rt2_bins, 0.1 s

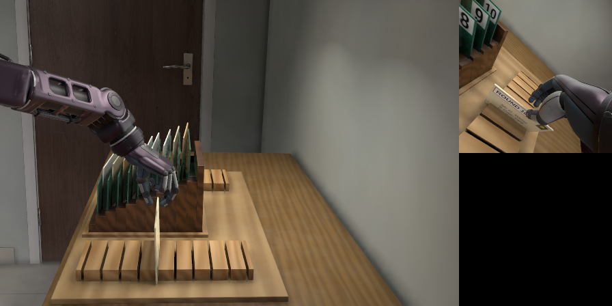R 539 -229 149, 0 0 -100, 100 0 0, 12, tips 12 27 104, 20 52 106, 5 52 105, -8 34 56, -18 33 50. Base. Camera 574 -1237 521, 10 96 -26, 100 -9 4

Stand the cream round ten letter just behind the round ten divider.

0 128 128 124 128 128 128 218 128 128 128 128 128 128 128 128 128 128 128 128 128 128 128 128 128 128
